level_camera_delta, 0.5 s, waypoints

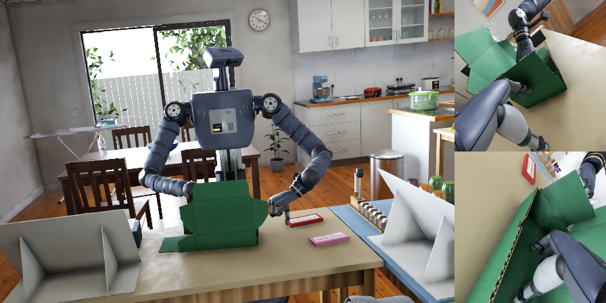R -79 646 1374, -1 97 -26, 99 -2 -11, 65, tips 11 -9 124, 13 97 126, 7 45 63, -10 43 56, -22 42 51. L 130 591 1370, -25 97 -4, 96 26 14, 95, tips 16 8 124, 24 -104 125, 6 -101 126, -10 -39 65, -21 -38 58. Base. Camera 659, -2 21 98, 100 9 0

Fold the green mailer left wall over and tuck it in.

R496516501502499500485t504512503i502495501m500500500r500500500l500500500 L493497509500502505491t499494501i500506501m500500500r500500500l500499502 B500500500
